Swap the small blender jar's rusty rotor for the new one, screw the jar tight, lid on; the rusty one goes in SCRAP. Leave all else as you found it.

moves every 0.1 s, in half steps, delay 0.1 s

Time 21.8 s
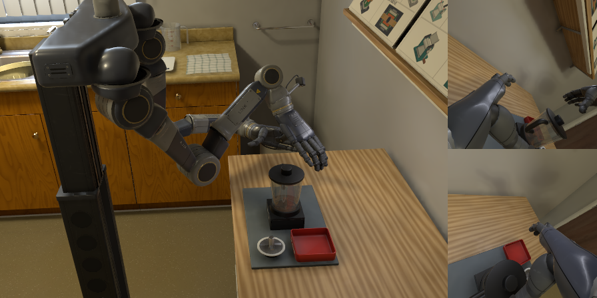C529 R548668534500600509564507424096t515464607i521630607m504630608r487631605l469624585e477661516 L538687585505500400400500495096t515536606i521370607m504370608r487369605l469376585e443676596

R472516510490506500500e478504512
R478512506494504500500e484504510
R484508504496502500500e488502508
hold
R496500498
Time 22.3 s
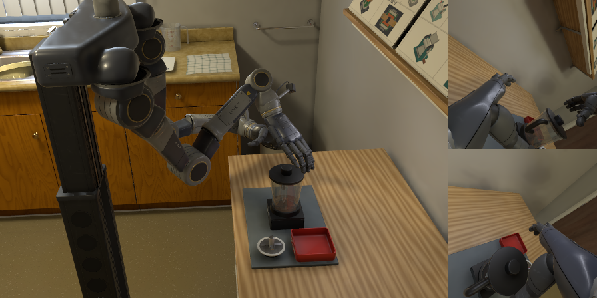C529 R541672536500600500561500420096t515464607i521630607m504630608r487631605l469624585e471662519 L538687585505500400400500495096t515536606i521370607m504370608r487369605l469376585e443676596

R498500498500500500500
hold
hold
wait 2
R496498498
R496496496
